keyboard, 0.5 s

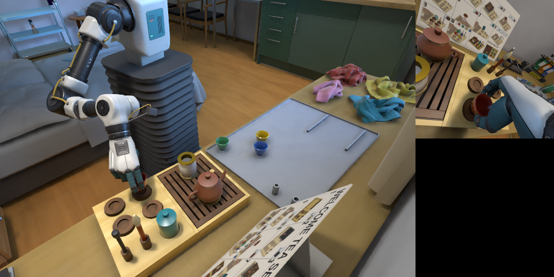R -231 531 464, 0 100 0, 30 0 -95, 42, tips 15 17 124, 24 74 125, 6 74 125, -10 42 56, -22 42 51. Base. Camera 631, -3 63 77, 100 4 0

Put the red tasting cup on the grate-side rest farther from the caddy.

> a1 f6 k1 x15
